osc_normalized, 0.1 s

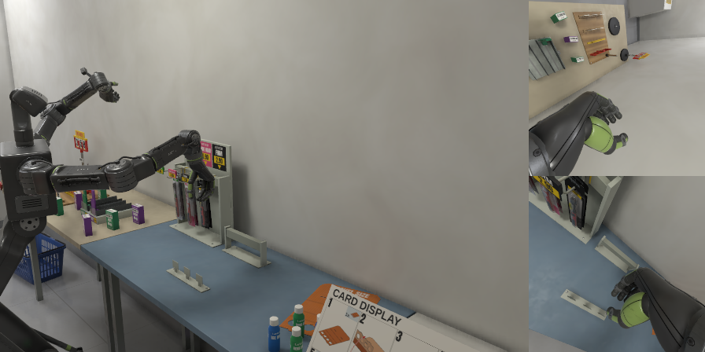R 565 -312 306, -37 -14 -92, 90 20 -40, 21, tips 15 29 124, 21 65 125, 4 65 125, -12 64 122, -27 67 109. L 458 534 647, 71 69 15, 30 -48 83, 28, tips 15 -25 124, 21 -68 125, 4 -68 125, -13 -69 121, -27 -70 110. Base. Camera -12 -2041 863, 43 86 -26, 89 -45 -1

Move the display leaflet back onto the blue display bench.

[0.000, 0.000, 0.000, 0.000, 0.000, 0.000, 0.58, 0.000, 0.000, 0.000, 0.000, 0.000, 0.000, 0.000, 0.000, 0.000, 0.000, 0.000, 0.000, 0.000, 0.000, 0.000, 0.000, 0.000, 0.000, 0.000, 0.000, 0.000, 0.41, 0.000, 0.000, 0.000, 0.000, 0.000, 0.000, 0.000, 0.000, 0.000, 0.000, 0.000, 0.000, 0.000, 0.000, 0.000, 0.017, -0.077, 0.000]
